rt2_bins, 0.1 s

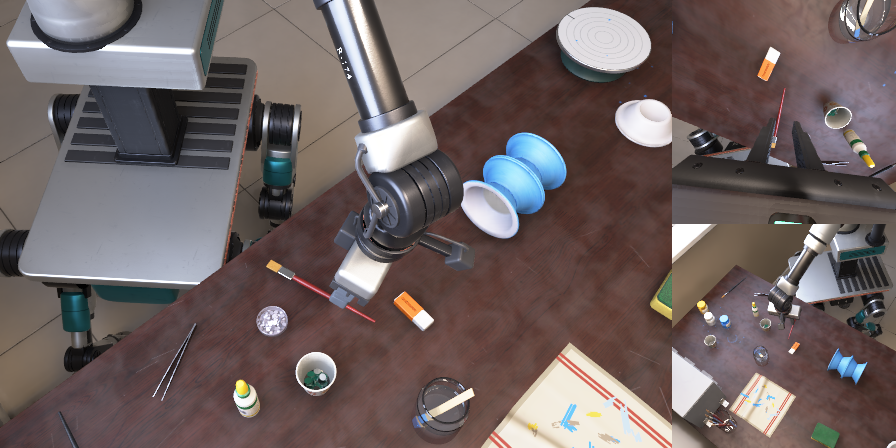R 361 396 92, -10 -22 -97, 91 -41 0, 32. Camera 737 397 848, -53 -2 -85, -6 100 1

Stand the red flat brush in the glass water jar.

0 125 127 122 126 129 127 192
